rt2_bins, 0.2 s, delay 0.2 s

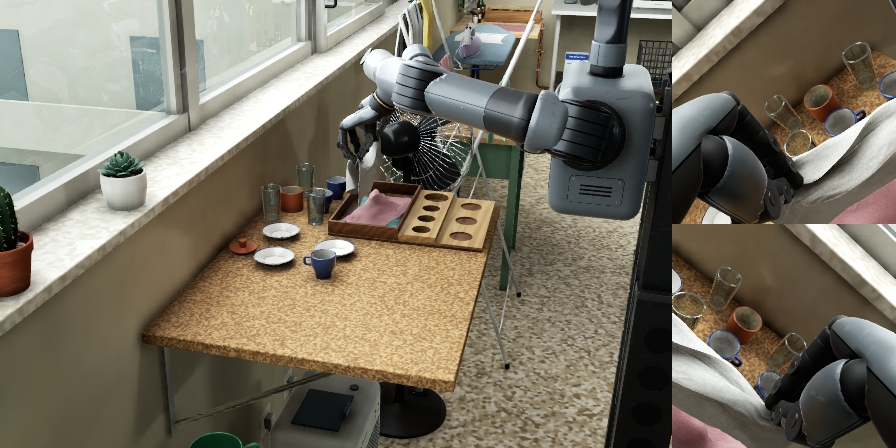R 589 -341 190, -1 3 -100, 100 8 -1, 0, tips 15 41 121, 23 47 124, 6 50 125, -13 48 121. L 584 -178 191, 0 -3 -100, -100 4 0, 0, tips 13 -42 120, 23 -44 123, 6 -57 122, -13 -47 121. Base. Camera 91 1618 794, 27 -88 -39, -96 -29 0

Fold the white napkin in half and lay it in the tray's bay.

0 139 128 122 128 128 128 255 128 128 128 128 128 128 128 128 128 128 128 128 139 128 123 128 128 128 255 128 128 128 128 128 128 128 128 128 128 128 128 128 128 128
